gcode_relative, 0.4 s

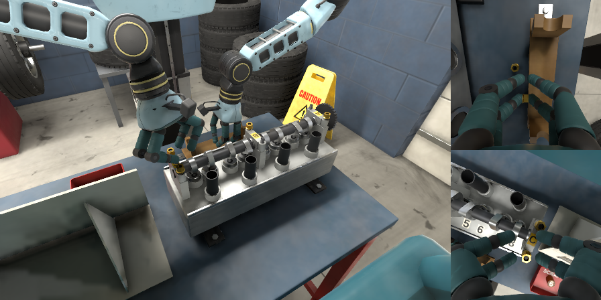R 444 -113 176, 27 12 -96, 41 -91 0, 26, tips 19 -21 109, 19 21 109, -19 21 109, -19 -21 109. L 285 65 37, 0 -17 -99, -100 -1 0, 3, tips 19 10 131, 19 -9 131, -19 -10 131, -19 10 131. Base. Camera 796 -202 509, -66 35 -66, 48 88 0

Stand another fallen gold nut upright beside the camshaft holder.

T1 G91 G1 X0.0 Y0.0 Z0.0 A0.0 B0.0 C0.0 S26.1
T2 G91 G1 X-1.3 Y0.6 Z-7.3 A0.0 B0.0 C0.0 S3.1
T2 M100 (middle) 0.0 1.6 0.5
